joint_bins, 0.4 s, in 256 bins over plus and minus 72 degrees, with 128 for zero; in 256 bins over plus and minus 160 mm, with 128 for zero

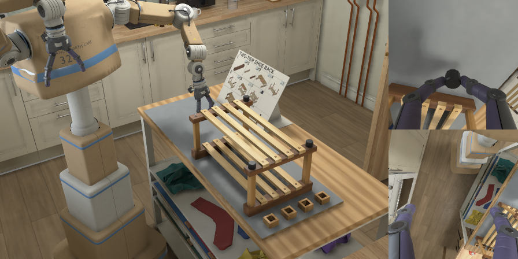R joints 144 28 -99 117 -84 50 87, 284 -199 526, 0 0 -100, 0 100 0, 126, tips 0 -74 146, 0 74 147. L joints 72 61 -111 91 -40 -16 26, 386 434 102, 24 0 -97, 1 100 0, 21, tips 0 18 145, 0 -19 146. Torso joints 749. Base. Camera 1579 -945 1161, -58 62 -53, 75 66 -5

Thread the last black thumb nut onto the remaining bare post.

128 128 128 128 128 128 128 255 128 128 128 128 128 128 128 128 128 128 128 128 128 11 128 128 128 128 128 128 128 167 121 132
